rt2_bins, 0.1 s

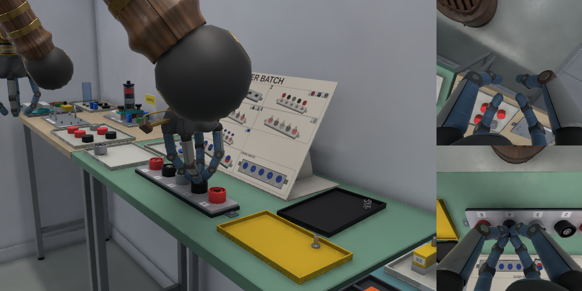R 517 -74 60, 14 -1 -99, 71 70 10, 10, tips 0 -15 178, 15 0 178, 0 15 178, -15 0 178. L 285 659 124, 0 0 -100, -96 26 0, 47, tips 0 33 179, 33 0 179, 0 -34 179, -34 0 179. Base. Camera 11 -828 371, 58 77 -26, 80 -60 1

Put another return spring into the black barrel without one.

0 129 128 128 129 138 128 255 128 128 128 128 128 128 128 128 128 128 128 128 128 128 128 128 128 128 193 128 128 128 128 128 128 128 128 128 128 128 128 128 128 128
